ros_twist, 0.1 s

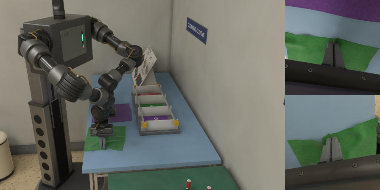R 411 -207 814, 0 0 -100, -91 -42 0, 2. L 327 -22 814, 0 0 -100, 90 43 0, 2. Base. Camera 1083 -1252 1662, -36 84 -41, 92 40 1

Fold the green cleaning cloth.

right_twist: {linear: {x: 0.008, y: -0.004, z: 0.030}, angular: {x: 0.00, y: 0.00, z: 0.00}}
right_gripper: {position: 0.002}
left_twist: {linear: {x: -0.002, y: 0.009, z: 0.030}, angular: {x: 0.00, y: 0.00, z: 0.00}}
left_gripper: {position: 0.002}
cmd_vel: {linear: {x: 0.000, y: 0.000}, angular: {z: 0.00}}
